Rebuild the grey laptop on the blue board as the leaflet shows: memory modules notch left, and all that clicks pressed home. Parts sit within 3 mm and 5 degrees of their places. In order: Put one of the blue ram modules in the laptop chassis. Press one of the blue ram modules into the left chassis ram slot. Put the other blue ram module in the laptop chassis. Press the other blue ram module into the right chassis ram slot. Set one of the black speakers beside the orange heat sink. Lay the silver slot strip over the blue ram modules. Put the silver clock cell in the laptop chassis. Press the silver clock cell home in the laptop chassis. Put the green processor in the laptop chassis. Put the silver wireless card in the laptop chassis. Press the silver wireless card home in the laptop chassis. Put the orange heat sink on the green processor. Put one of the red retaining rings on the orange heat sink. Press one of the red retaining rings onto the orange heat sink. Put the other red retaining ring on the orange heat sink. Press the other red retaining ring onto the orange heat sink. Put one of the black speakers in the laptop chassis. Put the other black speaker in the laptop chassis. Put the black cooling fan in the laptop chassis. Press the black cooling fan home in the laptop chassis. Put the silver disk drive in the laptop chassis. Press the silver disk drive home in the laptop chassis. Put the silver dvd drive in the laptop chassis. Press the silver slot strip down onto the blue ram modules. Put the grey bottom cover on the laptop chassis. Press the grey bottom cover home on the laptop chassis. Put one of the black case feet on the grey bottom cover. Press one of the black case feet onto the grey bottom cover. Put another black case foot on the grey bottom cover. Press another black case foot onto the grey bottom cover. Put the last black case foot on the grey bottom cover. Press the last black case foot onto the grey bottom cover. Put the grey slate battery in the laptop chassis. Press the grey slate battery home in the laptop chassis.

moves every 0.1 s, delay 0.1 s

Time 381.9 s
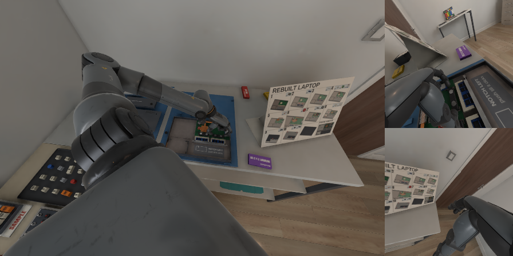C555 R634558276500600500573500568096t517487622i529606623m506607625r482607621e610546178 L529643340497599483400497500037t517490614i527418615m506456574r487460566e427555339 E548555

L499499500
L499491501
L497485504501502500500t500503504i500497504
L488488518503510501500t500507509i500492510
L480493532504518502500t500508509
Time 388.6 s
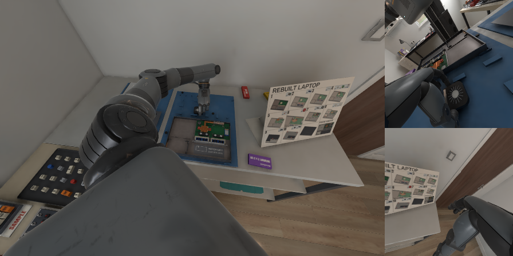C555 R634558276500600500573500568096t517487622i529606623m506607625r482607621e610546178 L508648387500600499493501600036t517490613i527418614m506456575r487460567e461571346 E548555

L500502500t500495503i500507503m500500498r500499498
Lt500490502i499512501m500500497r500500497
L500502500t501488500i499514498
Lt501487498i499513497m500500497r500500497
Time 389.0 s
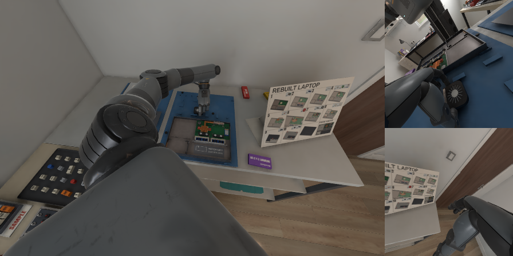C555 R634558276500600500573500568096t517487622i529606623m506607625r482607621e610546178 L508648387500600499493501600034t517488613i527419615m506456573r487459565e462571346 E548555

Lm500500497r500500497
Lm500500497r500500497
Lm500500497r500500497
hold
Lm500500497r500499497
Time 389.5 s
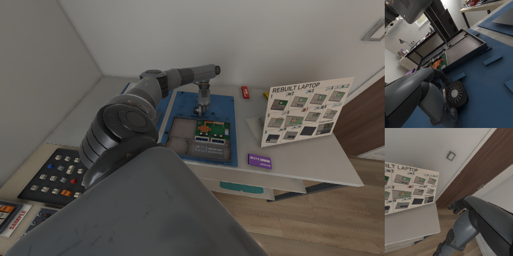C555 R634558276500600500573500568096t517487622i529606623m506607625r482607621e610546178 L508649387500600499493501600034t517487613i527419614m506456569r487460560e462571346 E548555

hold
Lm500500497r500499498
hold
hold
L500501502m500499498r500499499
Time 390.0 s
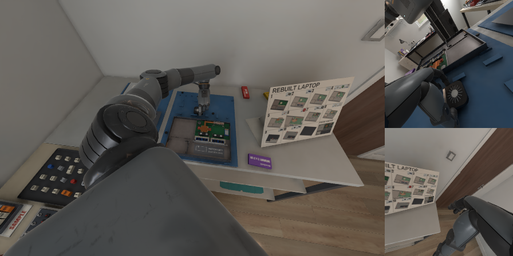C555 R634558276500600500573500568096t517487622i529606623m506607625r482607621e610546178 L508649387500600499493501600034t517487613i527419614m506456565r487459558e462571346 E548555

L500498503
L500490502
L501481500
L503474495500495500500e484485503
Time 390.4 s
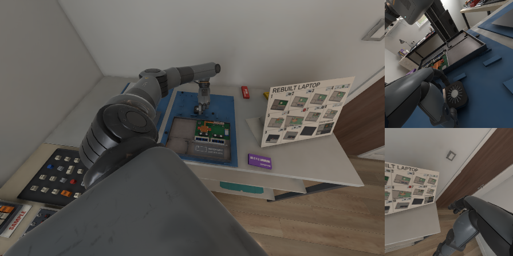C555 R634558276500600500573500568096t517487622i529606623m506607625r482607621e610546177 L508646387500600500493500600034t516487613i527419614m506455563r486458557e461571346 E548555

L506473489500488500500
L510483483500480500500
L513495478499473499500
L514499476499471499500
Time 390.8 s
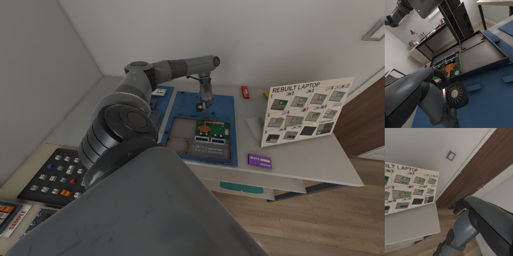C555 R634558276500600500573500568096t517487622i529606623m506607625r482607621e610546178 L512637382500600500471500596034t516487613i527419614m506455563r486458557e452565347 E548555

L514499476500471500500
L515500476500470500500e472486493
L515500476499470499500e475485493
L515500476499471499500e476483492
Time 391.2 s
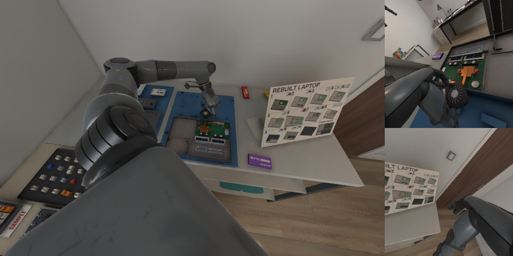C555 R634558276500600500573500568096t517487622i529606623m506607625r482607621e610546178 L518637372499600500432499573034t516487613i527419614m506455563r486458557e439561344 E548555

L515500476500471499500
L514500476500471499500
L514501477500471500500
L514500478500472500500
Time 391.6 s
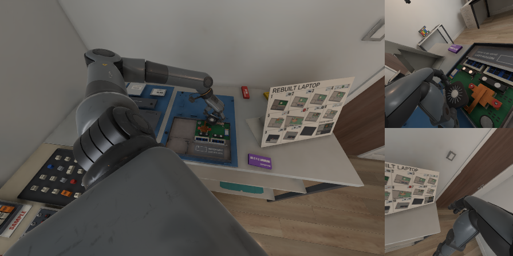C555 R634558276500600500573500568096t517487622i529606623m506607625r482607621e610546178 L524637361499600500407499537034t516487613i527419614m506455563r486458557e430553341 E548555

L513500479500475499500
L511503482500480499500
L508510487500486499500
L504510494500492499500
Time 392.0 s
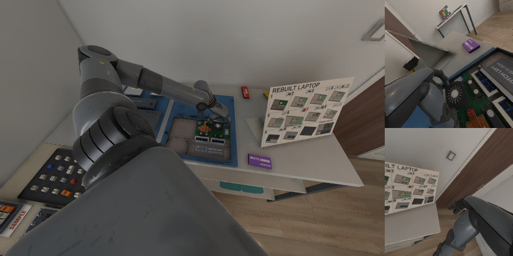C555 R634558276500600500573500568096t517487622i529606623m506607625r482607621e610546178 L530638353499600500400499503034t516487613i527419614m506455563r486458557e427551339 E548555

L501505498
hold
hold
hold
Lt503488499i499513497
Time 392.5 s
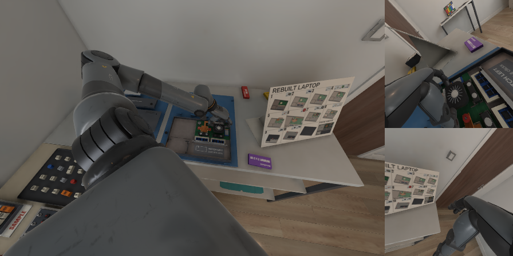C555 R634558276500600500573500568096t517487622i529606623m506607625r482607621e610546178 L530640352499600500400499499034t516487613i527419614m506455563r486458557e427554339 E548555

hold
hold
L500503500499499501500
L500506500498499502500
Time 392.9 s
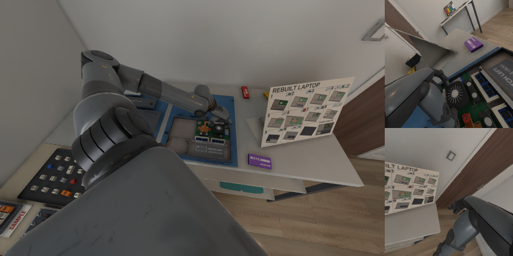C555 R634558276500600500573500568096t517487622i529606623m506607625r482607621e610546178 L530640352499600500400499499034t517488613i527420614m506455563r486458557e427554339 E548555

L500507501
L500506501
L500505500
L500505500
